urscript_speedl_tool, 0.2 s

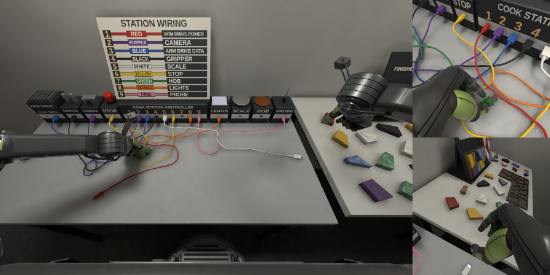R 423 389 380, -3 94 34, 100 0 8, 16, tips 15 25 124, 15 68 125, 6 44 74, -10 40 66, -21 39 59. L -258 564 388, 46 86 22, 78 -27 -57, 3, tips 15 -34 125, 16 -60 126, 6 -44 75, -10 -41 66, -21 -39 60. Base. Head 0 51. Camera 1414, 0 78 62, 100 0 0

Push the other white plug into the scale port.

speedl(in_tool([0.000, 0.000, 0.000, 0.00, 0.00, 0.00]), a=5) # right
rq_move(212) # right
set_thumb([0.000, 0.000, 0.000]) # right
set_index([0.000, 0.000, 0.000]) # right
set_middle([0.000, 0.000, 0.000]) # right
set_ring([0.000, 0.000, 0.000]) # right
set_little([0.000, 0.000, 0.000]) # right
speedl(in_tool([0.008, 0.019, -0.024, 0.42, -0.07, -0.08]), a=5) # left
rq_move(235) # left
set_thumb([0.000, 0.000, 0.000]) # left
set_index([0.000, 0.000, 0.000]) # left
set_middle([0.000, 0.000, 0.000]) # left
set_ring([0.000, 0.000, 0.000]) # left
set_little([0.000, 0.000, 0.000]) # left
set_base([0.000, 0.000, 0.00])
set_head([0.00, 0.00])
